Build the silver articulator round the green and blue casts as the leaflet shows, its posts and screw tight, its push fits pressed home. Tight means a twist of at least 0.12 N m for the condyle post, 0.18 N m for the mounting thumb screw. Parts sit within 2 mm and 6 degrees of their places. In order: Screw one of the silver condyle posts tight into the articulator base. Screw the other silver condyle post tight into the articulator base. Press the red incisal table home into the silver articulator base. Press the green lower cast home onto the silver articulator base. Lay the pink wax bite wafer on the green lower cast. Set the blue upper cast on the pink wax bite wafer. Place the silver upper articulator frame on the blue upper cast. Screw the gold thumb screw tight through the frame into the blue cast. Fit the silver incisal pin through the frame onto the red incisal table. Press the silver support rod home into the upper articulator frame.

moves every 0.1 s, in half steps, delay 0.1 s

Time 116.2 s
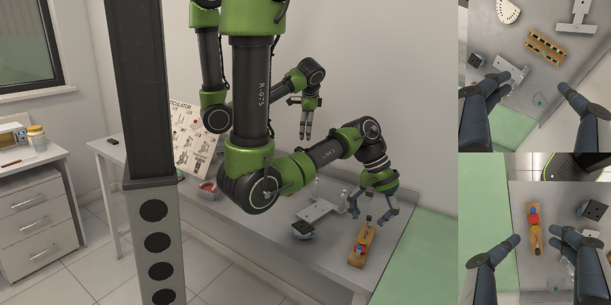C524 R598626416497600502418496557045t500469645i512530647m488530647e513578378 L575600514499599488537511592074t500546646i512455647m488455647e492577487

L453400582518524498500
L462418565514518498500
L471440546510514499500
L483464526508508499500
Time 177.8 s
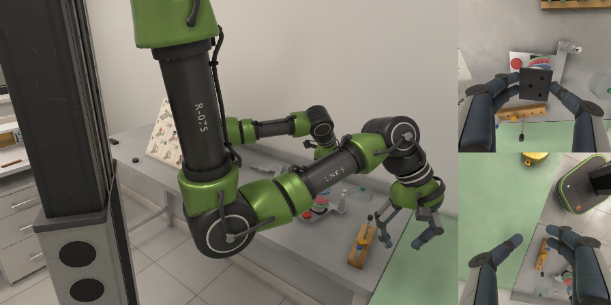C524 R593609372500600499404500527037t500473645i512526647m488526647e498577348 L582630471497600498578503563042t500530645i512470646m488471646e482575453

hold
hold
L498506500500498500500
L498516498
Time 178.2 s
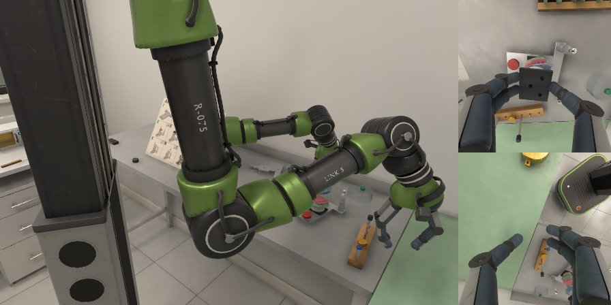C524 R593609372500600499404500527037t500473645i512526647m488526647e498577348 L582630472498600499578503563042t500530645i512470646m488471646e484574453

L498524498
L498528498
L496524498
L498518500
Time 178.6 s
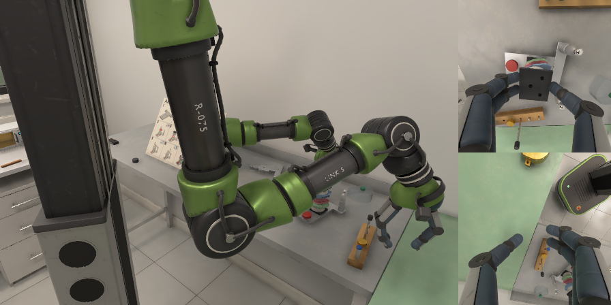C524 R593609372500600499404500527037t500473645i512526647m488526647e498577348 L582635472497600499577503564042t500530645i512470646m488471646e484574453

hold
L498502500
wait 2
L498498498
L498500498502498500500
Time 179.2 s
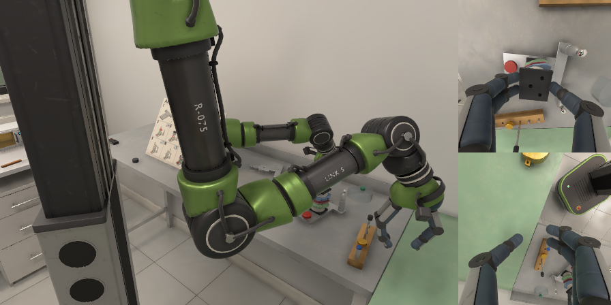C524 R593609372500600499404500527037t500473645i512526647m488526647e498577348 L582637472498600499577503564042t500530645i512470646m488471646e484574453

hold
L498502498
L498504498
L498504498
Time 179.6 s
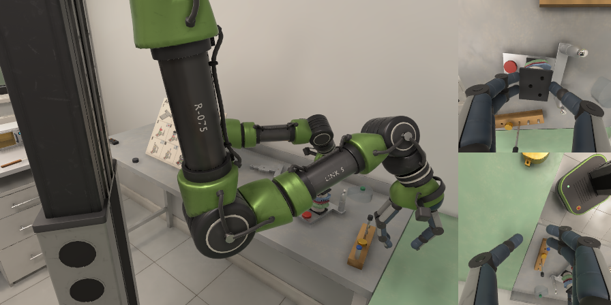C524 R593609372500600499404500527037t500473645i512526647m488526647e498577348 L582637471497600499577502564042t500530645i512470646m488471646e484574453

L498504500
hold
hold
hold
L498500500500502500500t500492499i500507499m500507499
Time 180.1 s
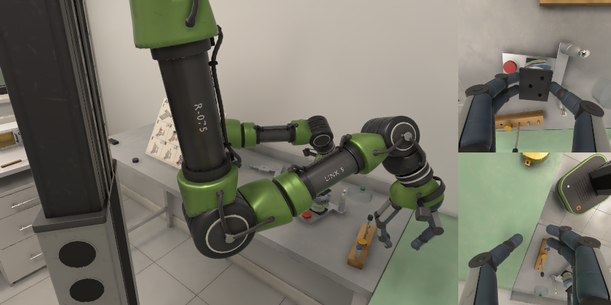C524 R593609372500600499404500527037t500473645i512526647m488526647e498577348 L582638471498600499577502564042t500530645i512470646m488471646e484574453

Lt500499500i500501500m500500501
Lt500501500i500498500m500498500
Lt500502500i500497500m500497500
Lt500504500i500496500m500496500
Lt500508500i500492500m500492500
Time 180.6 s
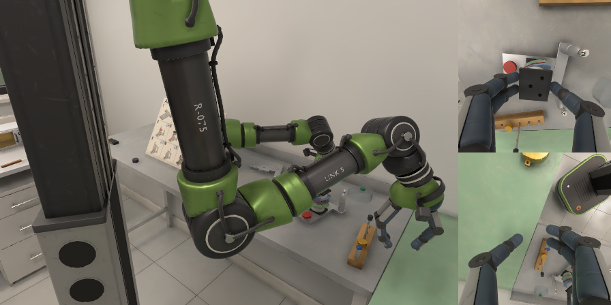C524 R593609372500600499404500527037t500473645i512526647m488526647e498577348 L582638471497600499577502564047t500532645i512468646m488468647e484574453

Lt500508500
hold
hold
L498490498t500500501i500499500
